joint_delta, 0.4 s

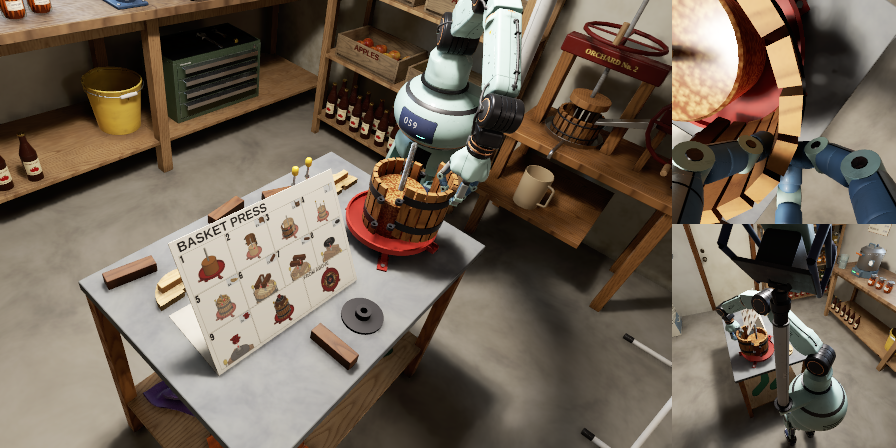R joints -37 47 71 -9 62 -49, 493 344 965, -1 -12 -99, -1 99 -12, 4, tips 0 -15 146, 4 7 143, -4 7 142. Torso joints 314. Base. Camera 1420 648 1634, -62 -42 -66, -66 74 15

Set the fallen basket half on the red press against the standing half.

R500503499497499502526t500531480i472479470m527480472 B500500500
